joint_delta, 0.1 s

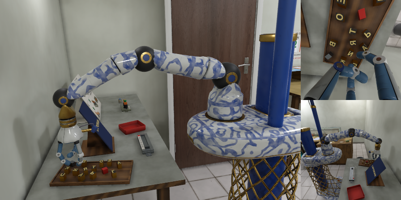R joints 5 69 12 50 -13 64 -60, 686 -4 73, -2 -1 -100, 41 91 -1, 36, tips 0 28 103, 21 13 147, -21 12 147. Torso joints 591. Base. Camera 536 836 523, -18 -95 -27, -98 20 -5

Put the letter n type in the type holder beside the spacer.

R498512498497497483501501t500500499i501500500m500500500
